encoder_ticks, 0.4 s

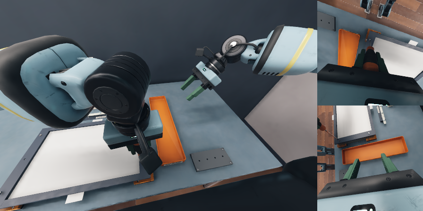R joints 141 53 -116 97 -41 60 118, 516 -195 215, 1 64 -77, 100 0 1, 62. L joints 125 16 -82 122 105 -94 -68, 315 13 201, 1 0 -100, -7 100 0, 29. Torso joints 429. Base. Head -10 45. Camera 182 -15 492, 70 -13 -70, -18 -98 0
3648,2654,726,3156,1585,2733,3393,62,3472,2226,1119,3434,3239,977,1270,29,429,0,0,2048,1932,2557

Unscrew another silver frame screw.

3647,2654,726,3156,1585,2732,3393,62,3424,2212,1159,3434,3214,934,653,0,430,0,0,2048,1932,2557
